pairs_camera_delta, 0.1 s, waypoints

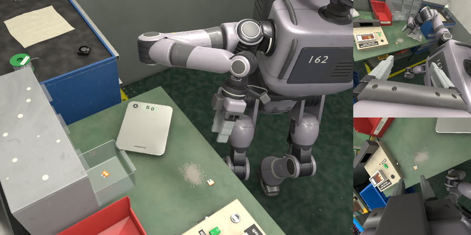R 123 44 892, -22 86 47, -19 -51 84, 42. L 525 -87 728, -82 22 53, 6 -89 45, 94. Camera 912, 5 -62 -78

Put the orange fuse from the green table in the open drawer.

R: position x=+0 y=+40 z=+15 rotation rx=+5.6 ry=-12.0 rz=+0.4 | L: position x=+0 y=+0 z=+0 rotation rx=+0.0 ry=+0.0 rz=+0.1
